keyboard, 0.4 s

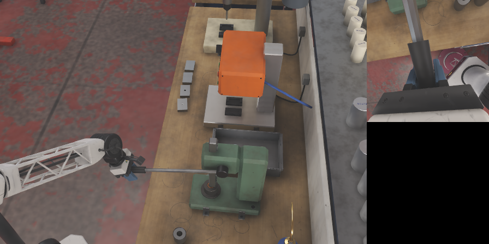R -258 1304 876, 40 91 -5, -14 1 -99, 26. Camera 1502, -4 75 66, 100 5 0

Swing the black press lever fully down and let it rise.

> a2 r94 j1 x6
